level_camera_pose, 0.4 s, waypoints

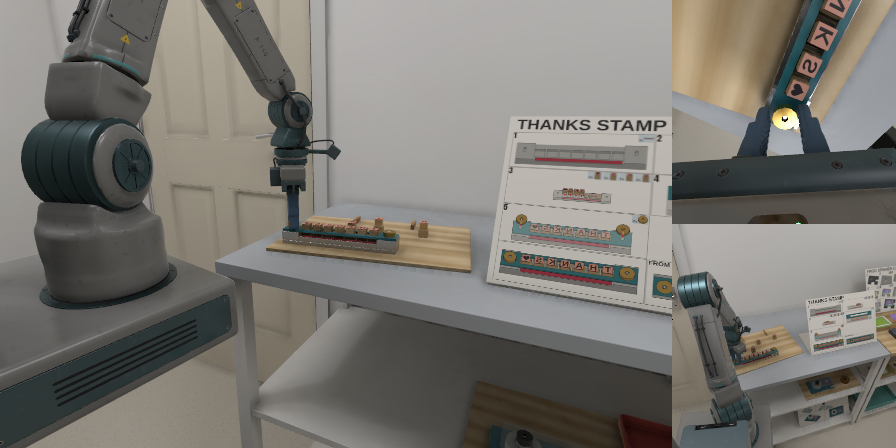R -91 223 809, -1 100 0, 16 1 -99, 29. Base. Camera 276, 0 27 96, 100 0 0
R477556452499600500516501401029 B500500500

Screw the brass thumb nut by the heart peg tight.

R477556452500600501528501404019
